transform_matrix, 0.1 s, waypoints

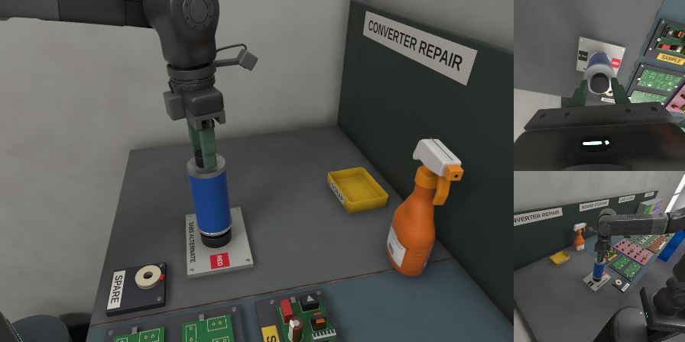R 516 -105 1140, 0 0 -100, -35 -94 0, 43. Base. Camera 212 -501 1434, 61 56 -56, 66 -75 -4
matrix: 0.936 -0.353 -0.001 0.516 -0.353 -0.936 0.001 -0.105 -0.001 0.000 -1.000 1.140; gripper: 0.043
base: 0.000 0.000 0.000

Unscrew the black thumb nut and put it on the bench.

matrix: 0.656 -0.754 -0.001 0.517 -0.754 -0.656 0.003 -0.105 -0.003 -0.002 -1.000 1.140
